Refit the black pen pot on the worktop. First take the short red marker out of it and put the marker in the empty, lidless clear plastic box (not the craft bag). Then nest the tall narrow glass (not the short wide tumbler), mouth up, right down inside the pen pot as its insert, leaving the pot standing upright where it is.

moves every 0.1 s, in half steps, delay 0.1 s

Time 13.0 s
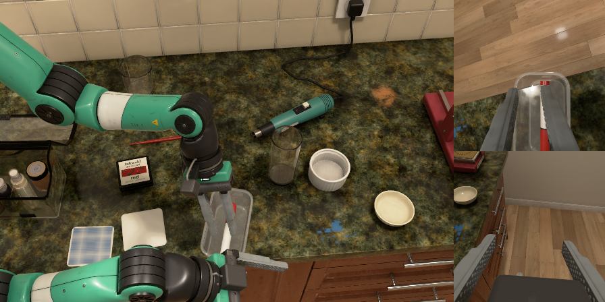C555 R525698317584554507508500400080e414678308 L498719354521588458404526507027e427665394

L528486547485460498540
L540478570477442496535
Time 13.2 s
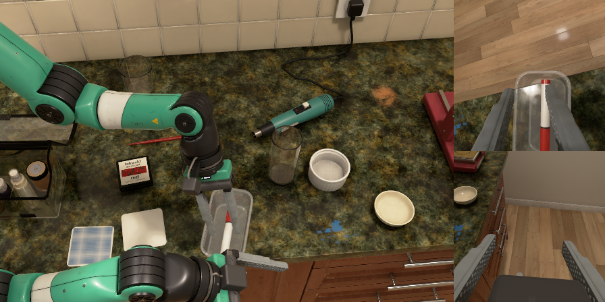C555 R525698317584554507508500400080e414678308 L499719356522588458403526503045e427666395

L549468594471426494500
L549462610465418493500
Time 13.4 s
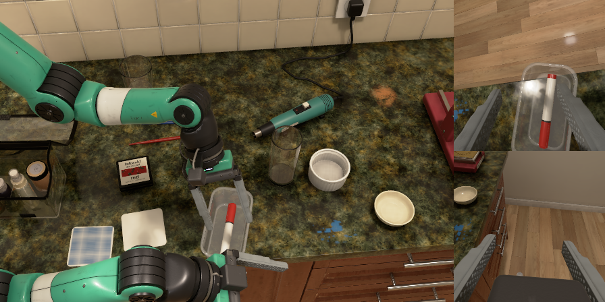C555 R525698317584554507509500400080e414678308 L502718360529585456404526488074e425667397

L545454621458414492500
L540450626454414491500
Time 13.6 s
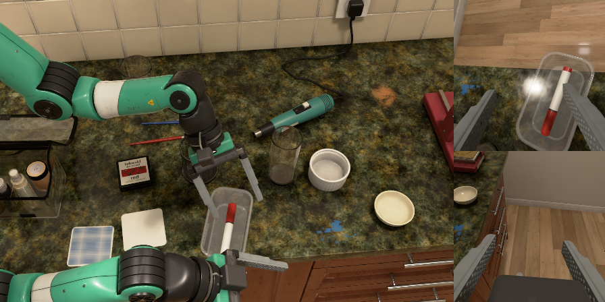C555 R525698317584554507509500400080e414678308 L506715368539581457410525465080e422670401

L540454630454416491500
L541464631455422490500
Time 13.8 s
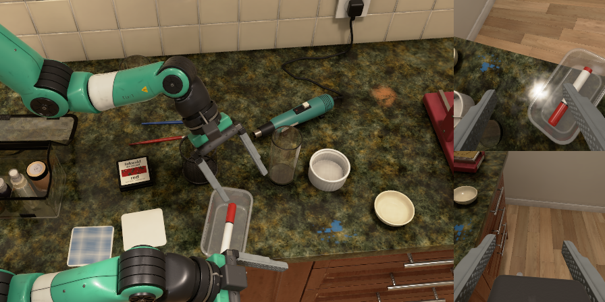C555 R525698317584554507509500400080e414678308 L509711378551575458421521442080e418673405

L543480628458430489500
L542494622463440488500
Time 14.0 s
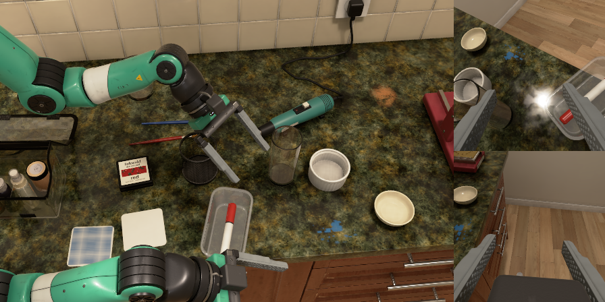C555 R525698317584554507509500400080e414678308 L513708389562568461437514424080e415674408

L535502599473454491500
L524504574481466493500
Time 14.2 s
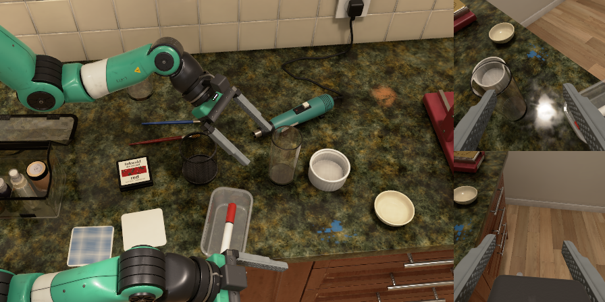C555 R525698317584554507509500400080e414678308 L516707399571562466452507413080e413675410

L514502543
hold
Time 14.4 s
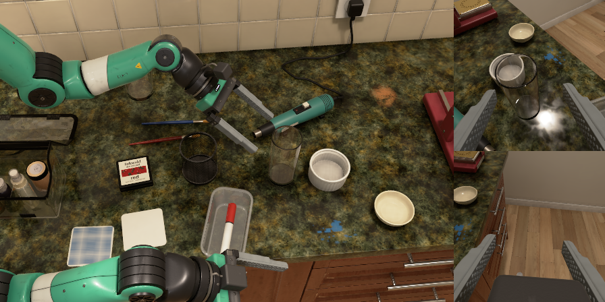C555 R525698317584554507509500400080e414678308 L519707406575559470462502408080e413675412

hold
hold
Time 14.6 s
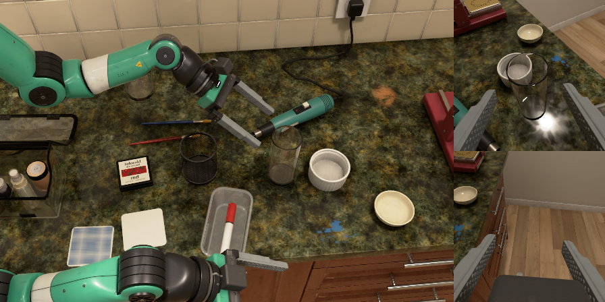C555 R525698317584554507509500400080e414678308 L519707408577558471465500406080e413675413

hold
hold
L506506497
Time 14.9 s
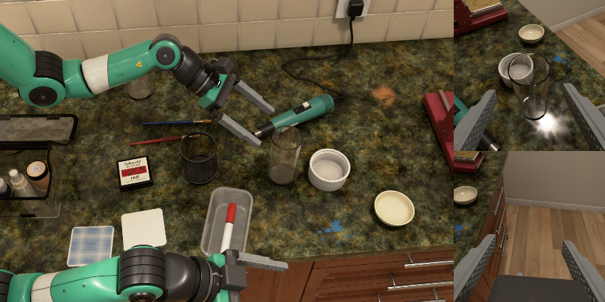C555 R525698317584554507508500400080e414678308 L520707408577557472465500406080e413675413

L516514493
L533524487
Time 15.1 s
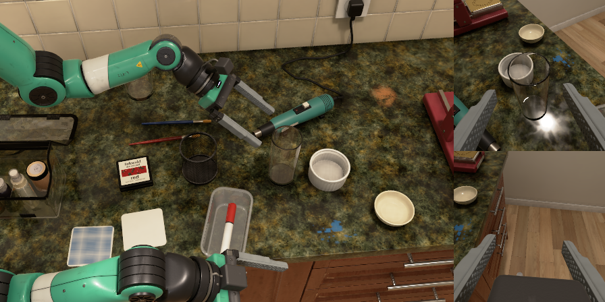C555 R525698317584554507508500400080e414678308 L520708408577557472465500406080e413675413

L547534483
L556538480
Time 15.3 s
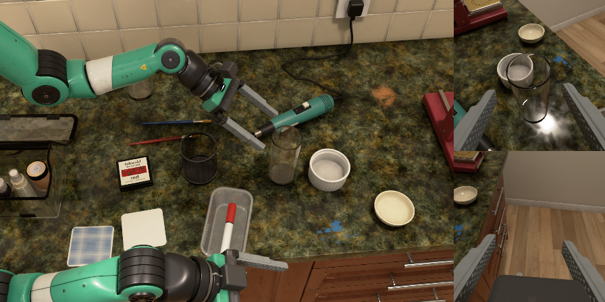C555 R525698317584554507508500400080e414678308 L522709407577557472465500406080e415674412

L559540479
L554534479
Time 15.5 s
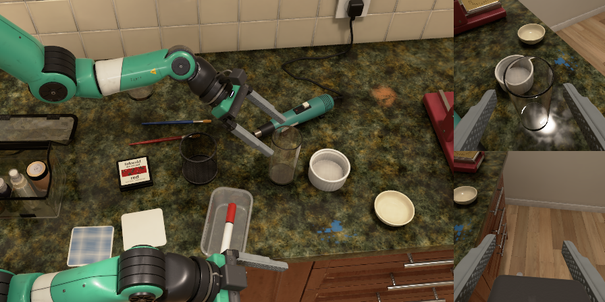C555 R525698317584554507508500400080e414678308 L527713405577557472465500406080e419671412

L547528483
L535518488
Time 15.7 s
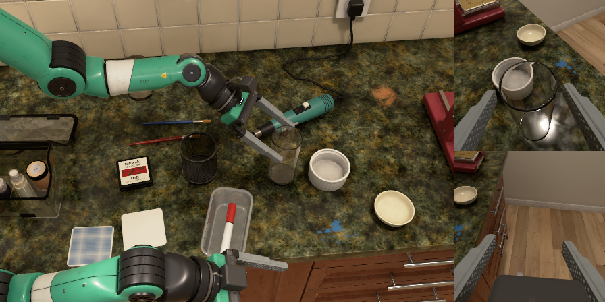C555 R525698317584554507508500400080e414678308 L531715404577557472465500406080e424668412

L523512493
hold
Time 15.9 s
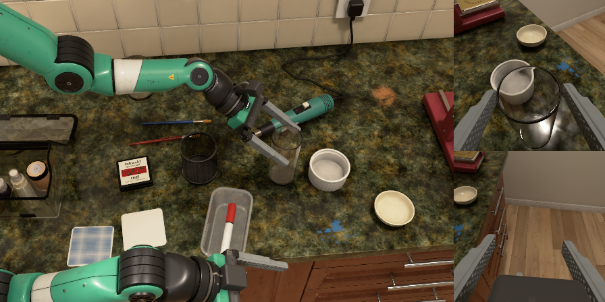C555 R525698317584554507508500400080e414678308 L535717403577557472465500406080e428665412

hold
hold
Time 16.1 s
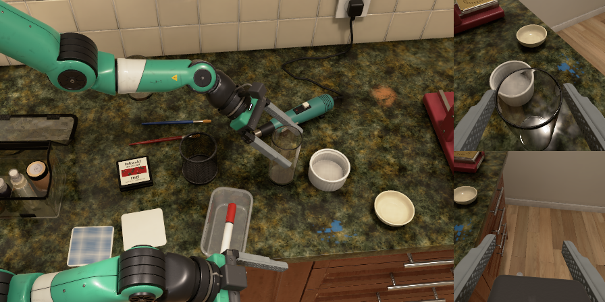C555 R525698317584554507508500400080e414678308 L536718402577557472465500406080e430663412

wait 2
L500500500500500500470
hold
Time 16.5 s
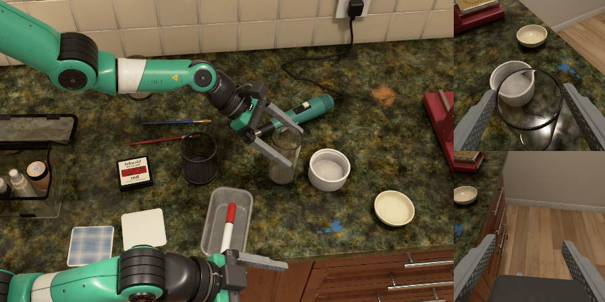C555 R525698317584554507508500400080e414678308 L536718402577557472465500406080e431663412

hold
hold
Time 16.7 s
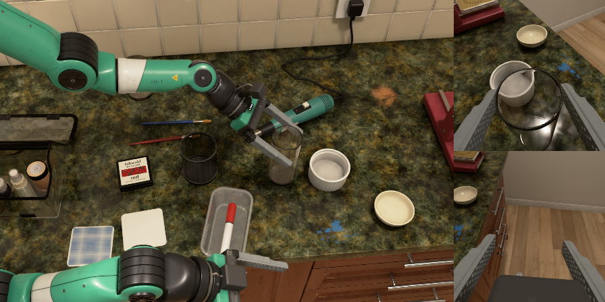C555 R525698317584554507508500400080e414678308 L536718402577557472465500406067e431663412

hold
hold
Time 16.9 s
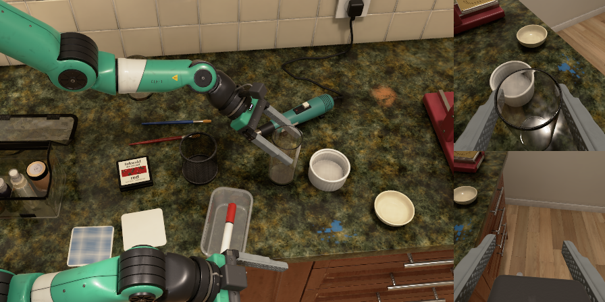C555 R525698317584554507508500400080e414678308 L536718402577557472465500406063e431663412

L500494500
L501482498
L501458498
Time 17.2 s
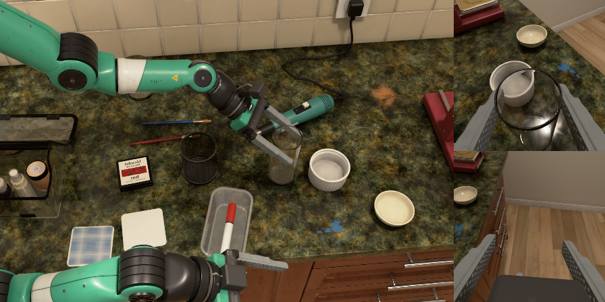C555 R525698317584554507508500400080e414678308 L536718402577557472465500406063e431663412

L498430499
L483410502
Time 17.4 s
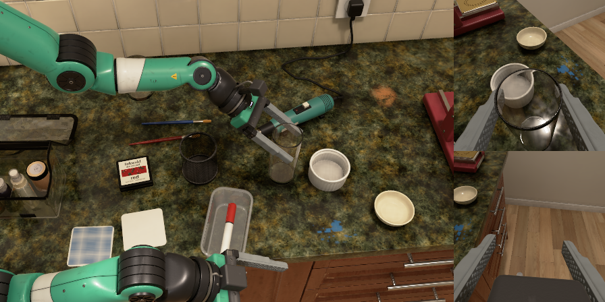C555 R525698317584554507508500400080e414678308 L536714402577558472465500406064e430664412

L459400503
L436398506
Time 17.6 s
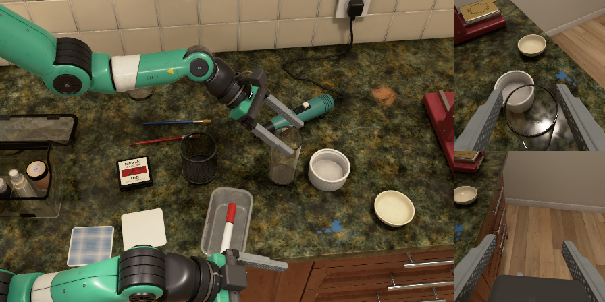C555 R525698317584554507509500400080e414678308 L535707402577557472465500406064e428666412

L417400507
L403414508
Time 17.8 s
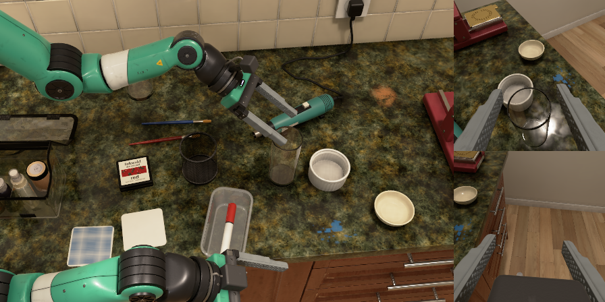C555 R525698317584554507509500400080e414678308 L531700402577557472466500406064e423669411

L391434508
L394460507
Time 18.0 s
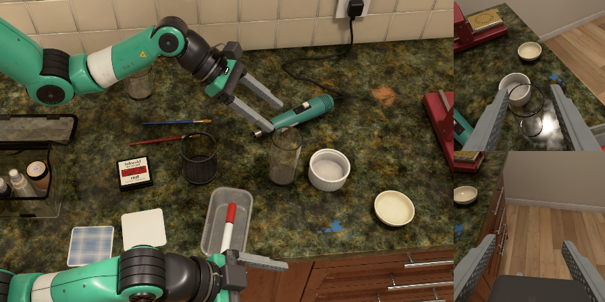C555 R525698317584554507509500400080e414678308 L522691403577557472466501406050e418672411

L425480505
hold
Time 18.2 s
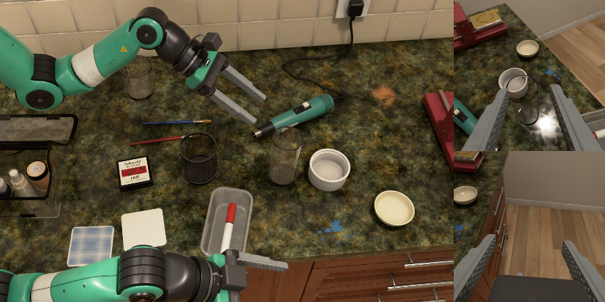C555 R525698317584554507509500400080e414678308 L513688404577557472466501406050e412675411

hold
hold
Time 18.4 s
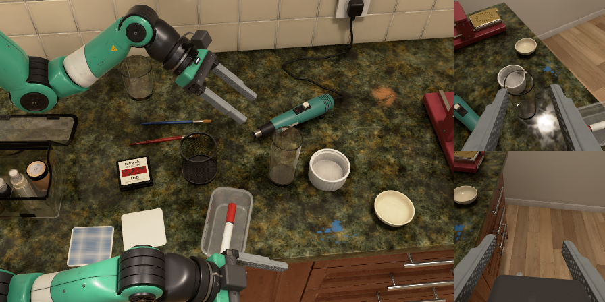C555 R525698317584554507509500400080e414678308 L510687404577557472466500406050e409677411

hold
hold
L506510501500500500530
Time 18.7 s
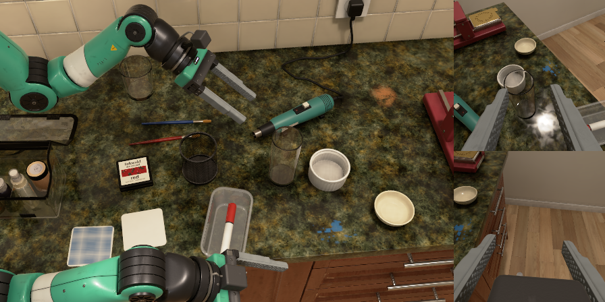C555 R525698317584554507508500400080e414678308 L510687404577557472465500406050e409677411

L515520502
L530542504
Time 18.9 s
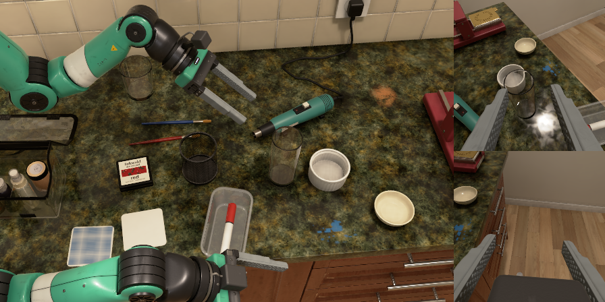C555 R525698317584554507508500400080e414678308 L510688404577557472465500406050e409677411

L544562505
L554580506
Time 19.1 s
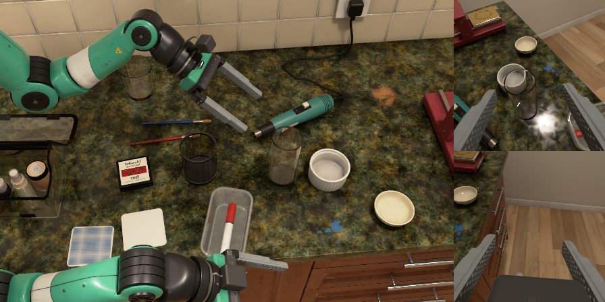C555 R525698317584554507508500400080e414678308 L513691405577557472465500406080e410676411

L561592506
L563594503
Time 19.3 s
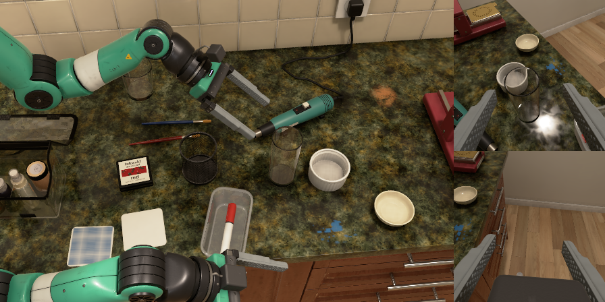C555 R525698317584554507508500400080e414678308 L518698405577557472465500406080e411676411

L565590496
L562580490
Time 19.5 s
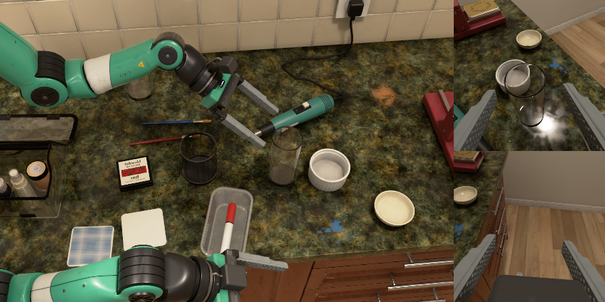C555 R525698317584554507508500400080e414678308 L523705405577557471465500406080e415674412

L559570486
L550554485
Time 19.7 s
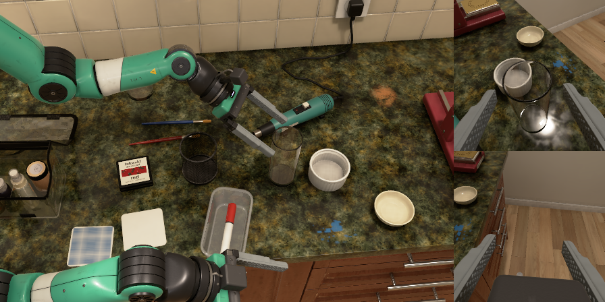C555 R525698317584554507508500400080e414678308 L528712404577557471465500406080e419671412

L543540486
L532526489
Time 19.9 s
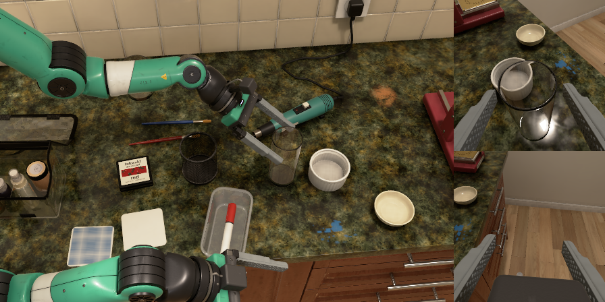C555 R525698317584554507508500400080e414678308 L531715403577557471465500406080e424668412

L523516493
hold
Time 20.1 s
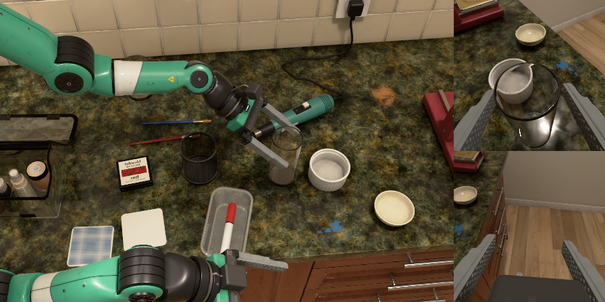C555 R525698317584554507508500400080e414678308 L534718402577557472465500406080e429665412

hold
hold
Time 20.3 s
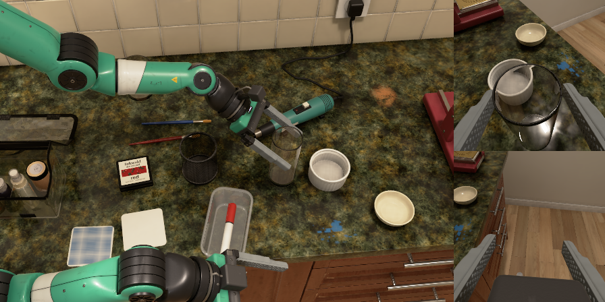C555 R525698317584554507508500400080e414678308 L535719402577557472465500406080e431663412

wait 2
L500500500500500500460
L500500500500500500460
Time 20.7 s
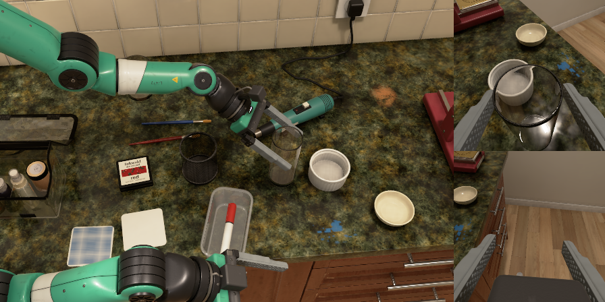C555 R525698317584554507508500400080e414678308 L536719402577557472466500406080e431663412

L500500500500500500460
L500500500500500500460
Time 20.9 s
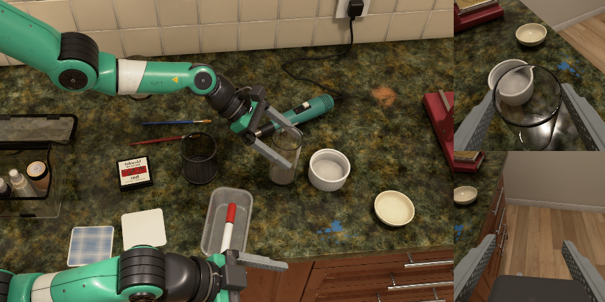C555 R525698317584554507508500400080e414678308 L536719402577557472466500406067e431663412

L500500500500500500460
L500500500500500500490
